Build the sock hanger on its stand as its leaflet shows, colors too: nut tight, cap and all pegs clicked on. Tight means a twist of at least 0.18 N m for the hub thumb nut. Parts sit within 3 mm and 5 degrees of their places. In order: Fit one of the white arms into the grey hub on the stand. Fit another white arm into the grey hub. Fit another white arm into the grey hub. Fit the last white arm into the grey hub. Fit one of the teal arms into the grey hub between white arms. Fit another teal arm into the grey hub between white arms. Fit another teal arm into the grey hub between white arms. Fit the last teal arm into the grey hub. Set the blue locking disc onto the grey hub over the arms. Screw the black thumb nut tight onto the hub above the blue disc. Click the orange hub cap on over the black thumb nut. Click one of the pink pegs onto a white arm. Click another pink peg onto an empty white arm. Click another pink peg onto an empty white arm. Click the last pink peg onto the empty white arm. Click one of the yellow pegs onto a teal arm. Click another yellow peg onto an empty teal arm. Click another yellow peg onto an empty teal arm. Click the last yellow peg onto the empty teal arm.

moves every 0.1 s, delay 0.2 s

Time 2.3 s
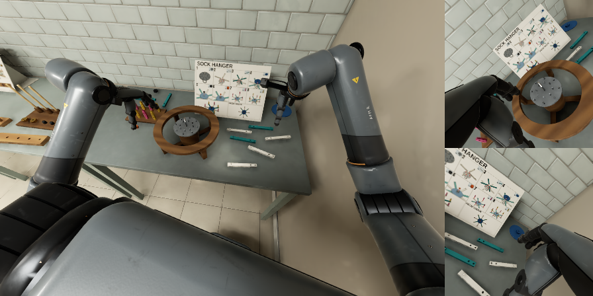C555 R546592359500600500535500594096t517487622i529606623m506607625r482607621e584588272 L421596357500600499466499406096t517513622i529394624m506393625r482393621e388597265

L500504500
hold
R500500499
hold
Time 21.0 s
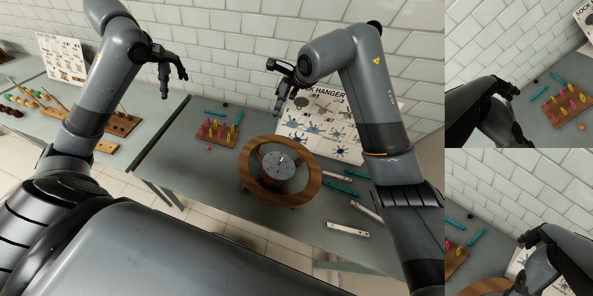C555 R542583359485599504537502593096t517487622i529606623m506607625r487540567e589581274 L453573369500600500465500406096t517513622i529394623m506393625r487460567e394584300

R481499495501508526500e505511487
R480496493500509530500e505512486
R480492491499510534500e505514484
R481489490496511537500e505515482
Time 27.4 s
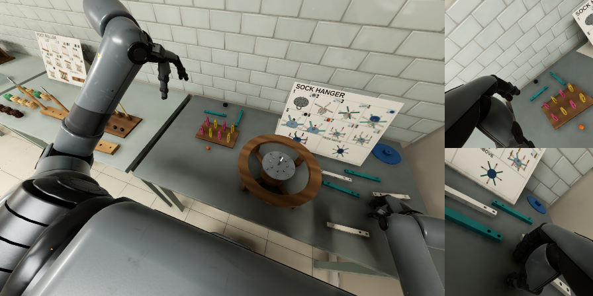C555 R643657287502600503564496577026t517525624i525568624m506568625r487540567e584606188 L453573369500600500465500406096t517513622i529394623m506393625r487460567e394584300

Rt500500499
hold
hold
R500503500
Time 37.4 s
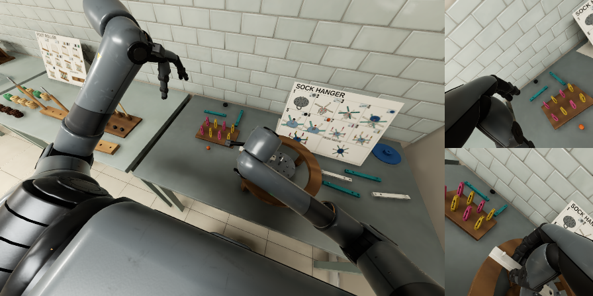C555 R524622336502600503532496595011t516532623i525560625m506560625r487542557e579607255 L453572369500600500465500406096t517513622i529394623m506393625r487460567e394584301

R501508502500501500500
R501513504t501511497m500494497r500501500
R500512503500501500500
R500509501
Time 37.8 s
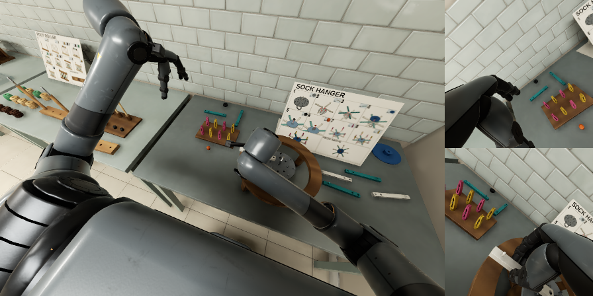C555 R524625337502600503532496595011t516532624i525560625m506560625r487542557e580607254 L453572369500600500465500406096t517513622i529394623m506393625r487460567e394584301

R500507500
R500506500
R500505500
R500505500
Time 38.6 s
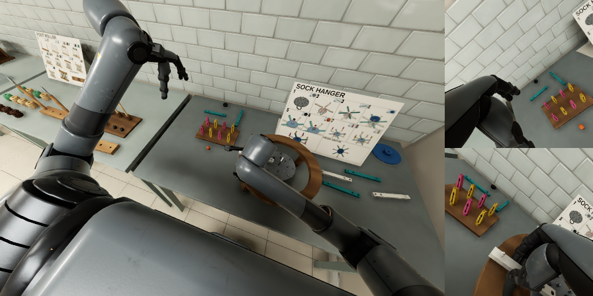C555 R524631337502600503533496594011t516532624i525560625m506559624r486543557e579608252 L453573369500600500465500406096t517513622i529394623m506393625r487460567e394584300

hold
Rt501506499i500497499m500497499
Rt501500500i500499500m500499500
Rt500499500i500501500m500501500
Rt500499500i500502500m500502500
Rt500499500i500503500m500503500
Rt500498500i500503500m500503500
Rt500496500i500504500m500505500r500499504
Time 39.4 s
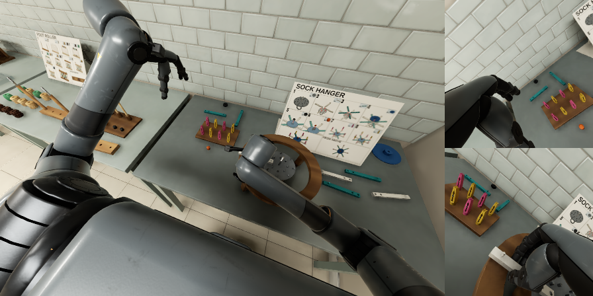C555 R524631337502600503533496594015t516529624i525561625m506561625r486543557e579608252 L453573369500600500465500406096t517513622i529394623m506393625r487460567e394584300

Rt500498500i500504500r500499505
Rr500499505
Ri500501500r500499505
R500494500t500499500i500502500m500502500r500499504
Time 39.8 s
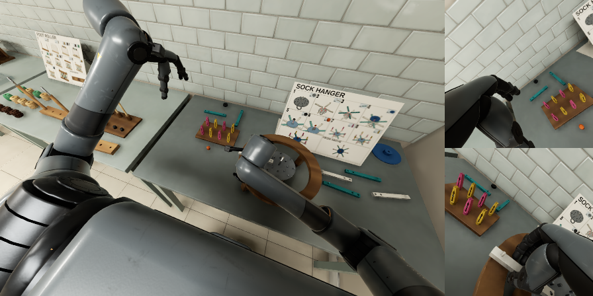C555 R524632337502600503533496594023t516527624i525565625m506566625r487542560e579608252 L453573369500600500465500406096t517513622i529394623m506393625r487460567e394584300

R500484499r500499503
R506472498r500499502
R517463496500499500500e511491504
R532463493e521489495
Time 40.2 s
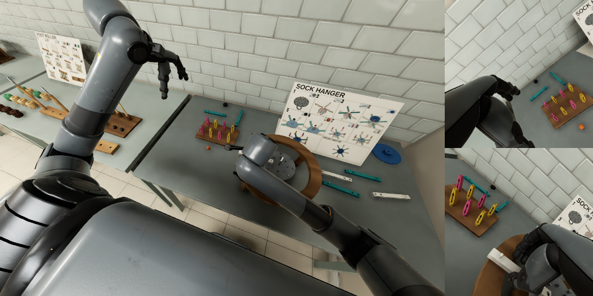C555 R524628337502600503533496594025t516526624i525568625m506568625r487541565e579608253 L453573369500600500465500406096t517513622i529394623m506393625r487460567e394584300

R548468489500498500500e529490482
R558476486500497500500e533492470
R562483485500497500500e533491463
R562488485500497500500
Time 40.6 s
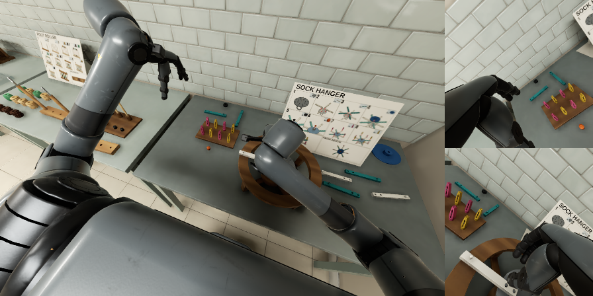C555 R538614334502600503531496595026t516526624i525568625m506568625r487540566e588604250 L453573368500600500465500406096t517513622i529394623m506393625r487460567e395584300

R562492485500497500500
R563495485500497499500
R563497485500497499500
R564500485499497499500
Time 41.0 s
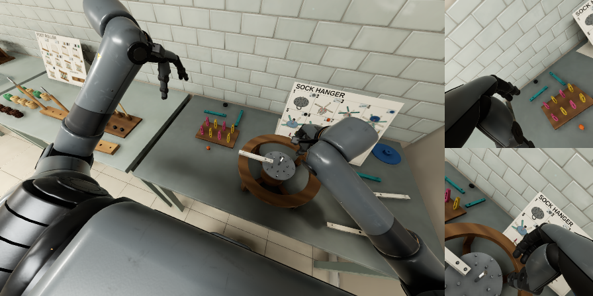C555 R565608327501600504526496596026t516526624i525568625m506568625r487540566e600600232 L453573369500600500465500406096t517513622i529394623m506393625r487460567e394584300

R564502486500497500500
R563504486500497500500
R564507485500497499500
R563509485500497499500
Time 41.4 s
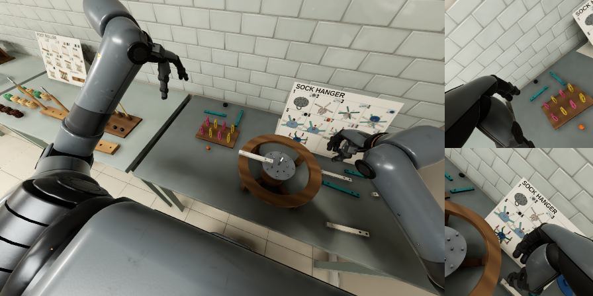C555 R593607321501600503521497598026t516526624i525568625m506568625r487540566e606594214 L453573369500600500465500406096t517513622i529394623m506393625r487460567e394584300

R562512486500497499500
R562515486500498500500
R562517486500498500500
R560521486500497499500
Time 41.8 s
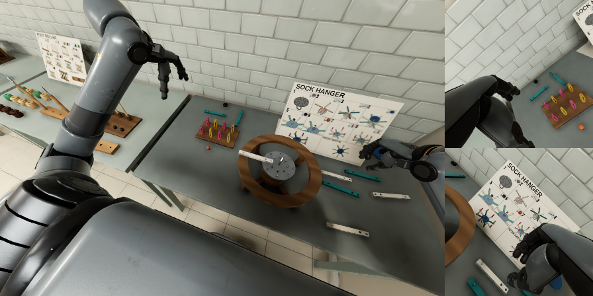C555 R620611315501600504516496599026t516526624i525568625m506568625r487540566e607590204 L453573369500600500465500406096t517513622i529394623m506393625r487460567e394584300

R558526486500497499500
R556531487500498499500
R552536488500498499500
R543542490500498499500
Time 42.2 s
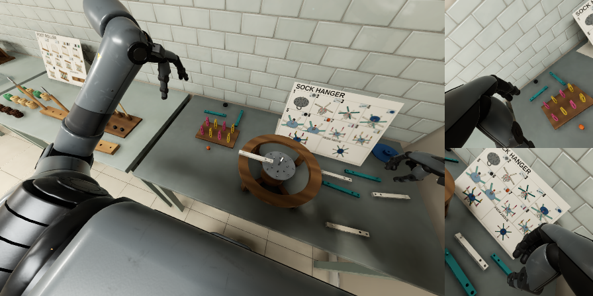C555 R647621308500600504512496599026t516526624i525568625m506568625r487540566e608588203 L453573369500600500465500406096t517513622i529394623m506393625r487460567e394584300

R533547493500498499500
R521545495
R511538498
R504526500
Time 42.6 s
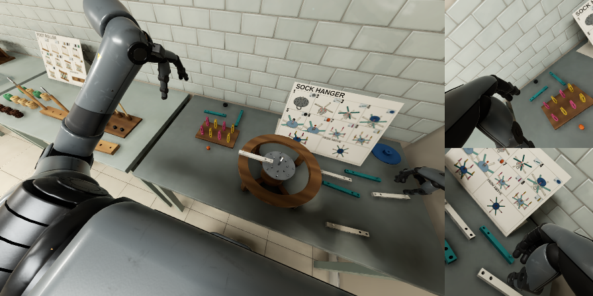C555 R666639303500600504509496600026t516526624i525568625m506568625r487540566e608590210 L453573369500600500465500406096t517513622i529394623m506393625r487460567e394584300

R500511500
hold
hold
hold
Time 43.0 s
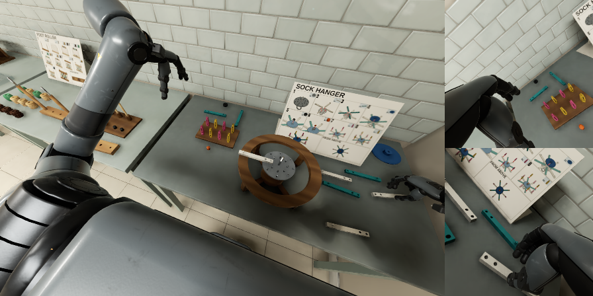C555 R669650303500600504508496600026t516526624i525568625m506568625r487540566e607592214 L453573368500600500465500406096t517513622i529394623m506393625r487460567e394584300

R499506499
R499512499500501501500
R499514499
R499512500
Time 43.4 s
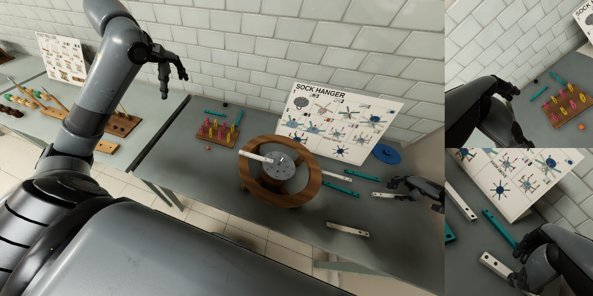C555 R669651303501600504508496600026t516526624i525568625m506568625r487540566e607593214 L453573369500600500465500406096t517513622i529394623m506393625r487460567e394584300

R499511499
R500508500t501504500i500497500m500497500
R500505500t501507500i500495500m500495500
R500503500i500495500m500495500
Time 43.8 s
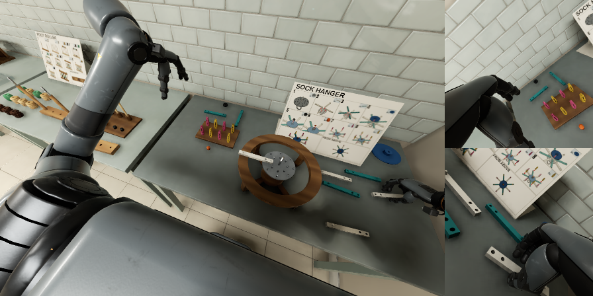C555 R668657302500600504509496599026t516526624i525568625m506568625r487540566e606594216 L453573369500600500465500406096t517513622i529394623m506393625r487460567e394584300

Rt500506500i499495500m500495500
Rt500506500i499495500m500495500
Rt500501500i499494500m500499500
R500502500t500505498i500498499m500498499
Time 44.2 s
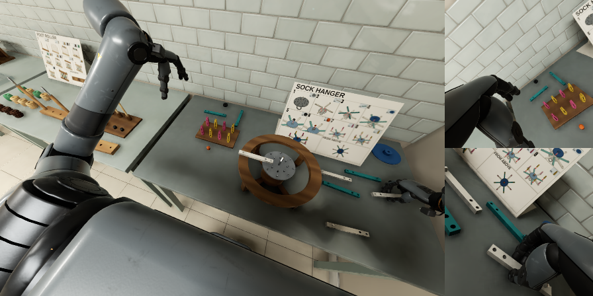C555 R669658302500600504509496600015t517532624i525563625m506563625r487540566e606594216 L453573369500600500465500406096t517513622i529394623m506393625r487460567e394584301

Rt501510497i500497498m500497498r500500498
Rt501514496i500496498m500495498r500500497
Rt501512496r500500497
Rt501512496i500494498r500500497
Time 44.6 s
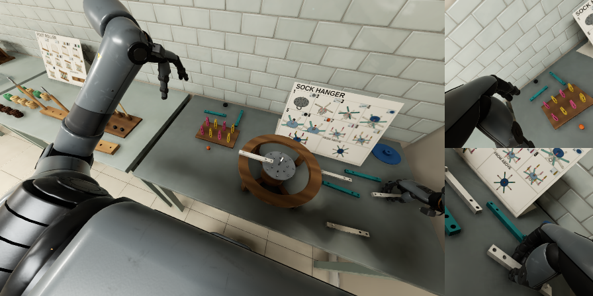C555 R669658302500600504509496600012t517533624i525561625m506561625r487540565e606594216 L453573369500600500465500406096t517513622i529394623m506393625r487460567e394584300

Rr500500497
R500499500t501511497r500500497
R500496500
R499486501m500495498r500501497
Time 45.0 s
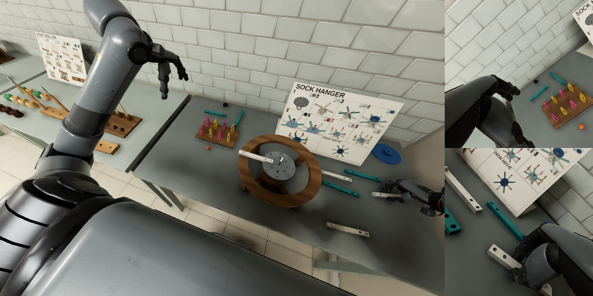C555 R669658302500600504509496600012t517533624i525561624m506561625r487540561e606594216 L453573369500600500465500406096t517513622i529394623m506393625r487460567e394584300

R497475501
R490462503500497500500
R481453507500493500500r500501498
R469452512500489500500
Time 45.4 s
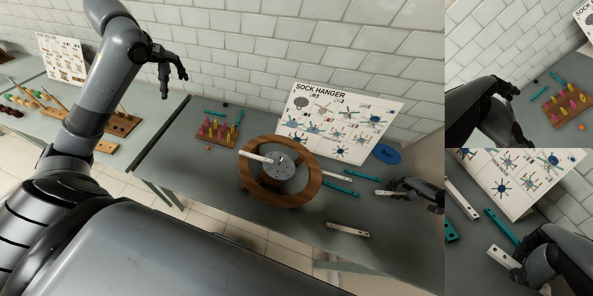C555 R667650303500600504509496600012t517533624i525561624m506561625r487541558e606593214 L453573368500600500465500406096t517513622i529394623m506393625r487460567e394584300

R458455517500486500500
R450462520500483500500
R445468522500481501500
R442474524499480501500
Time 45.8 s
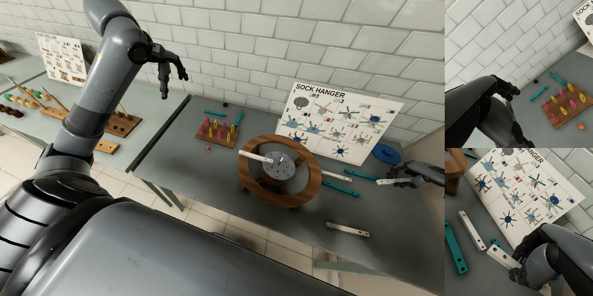C555 R653630309500600504491496600012t517533624i525561624m506561625r487542556e609589209 L453573369500600500465500406096t517513622i529394623m506393625r487460567e394584301

R441479524499479500500
R439482525500479500500
R438486525500479501500
R438489525500479501500
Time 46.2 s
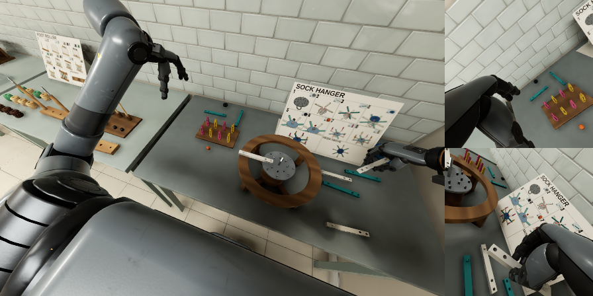C555 R628620319500600503462497592012t517533624i525561624m506561625r487542556e610587213 L453573369500600500465500406096t517513622i529394623m506393625r487460567e394584300

R438492525500479501500
R438495525500478500500
R438498525500478500500
R438500525500479500500
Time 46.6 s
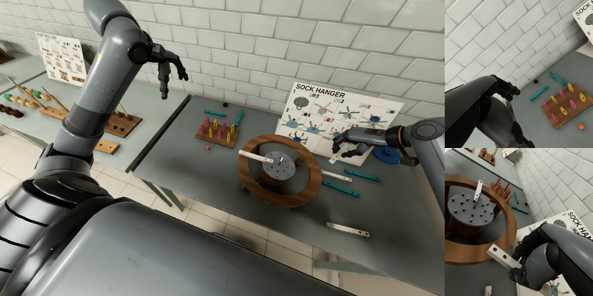C555 R600616330498600502434497575012t517533624i525561624m506561625r487542556e610588225 L453573369500600500465500406096t517513622i529394623m506393625r487460567e394584300

R439503524500480500500
R442508523500480501500
R448512521501482501500
R462516515501488500500
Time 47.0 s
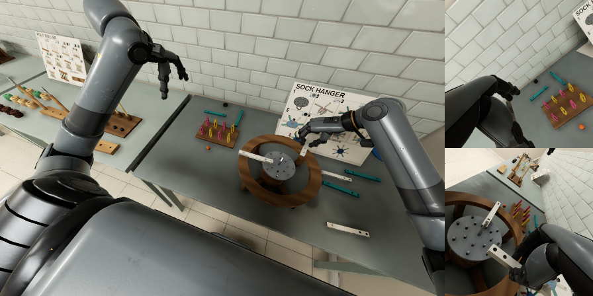C555 R573616341498600501414498551012t517533624i525561624m506561625r487542556e605590243 L453573368500600500465500406096t517513622i529394623m506393625r487460567e394584300

R478516508500493500500
R490511503500496500500
hold
hold
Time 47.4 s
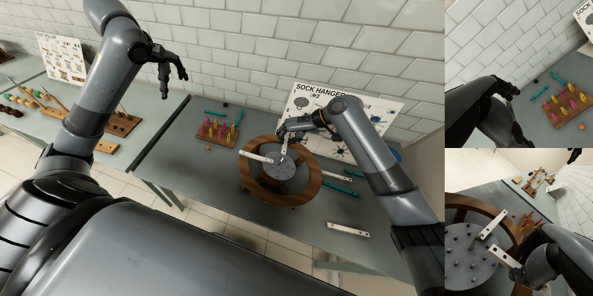C555 R559623346498600500406498535012t517533624i525561624m506561625r487542556e598591255 L453573368500600500465500406096t517513622i529394623m506393625r487460567e394584300

hold
R502504498501500501500
R503509497
R502510498501500501500t502512497i500495499r500501500
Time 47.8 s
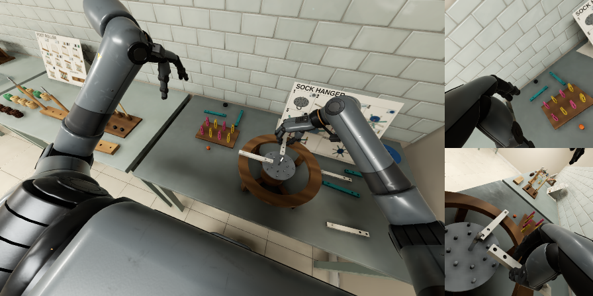C555 R559624347498600501406498534012t517533624i525561624m506561625r487542556e598591255 L453573369500600500465500406096t517513622i529394623m506393625r487460567e394584300

R501509499
R500507500
R500505500
R500505500
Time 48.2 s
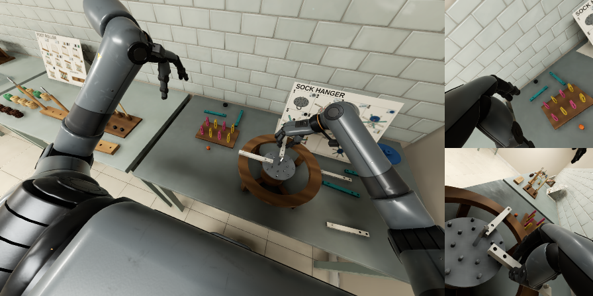C555 R559628346497600502406496534012t517534624i525562625m506561625r486543556e597593253 L453573369500600500465500406096t517513622i529394623m506393625r487460567e394584300

R500506500
R500506500
R500505500
hold
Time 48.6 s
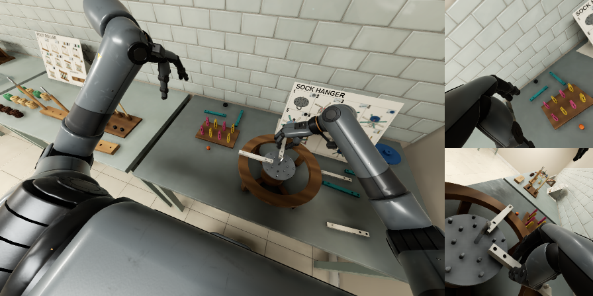C555 R560630346497600502406496534012t517534624i525562625m506561625r486543556e597594253 L453573369500600500465500406096t517513622i529394623m506393625r487460567e394584300

R500501499
hold
hold
R500500500500499500500
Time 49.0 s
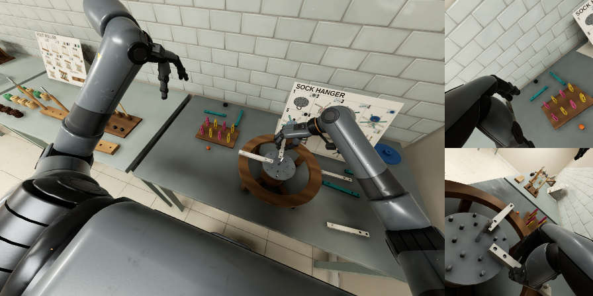C555 R560631346497600502406496534012t517534624i525562625m506561625r486543556e597594253 L453573368500600500465500406096t517513622i529394623m506393625r487460567e394584300

R499500500500498500500t501508497i500495498m500496498
R499500500500498500500t500503499i500498499m500499499
Rt500499500i500501500m500501500
R500499500t500499500i500502500m500501500
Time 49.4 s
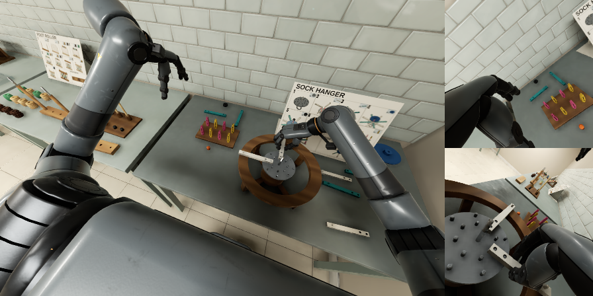C555 R559631346497600502406496533012t517533624i525562625m506561624r486543556e597594253 L453573369500600500465500406096t517513622i529394623m506393625r487460567e394584300

Rt500498500i500502500m500502500
Rt500498500i500503500m500503500
Rt500495500i500504500m500505500r500499502
Ri500502500m500503500r500499505
Rm500501500r500498506
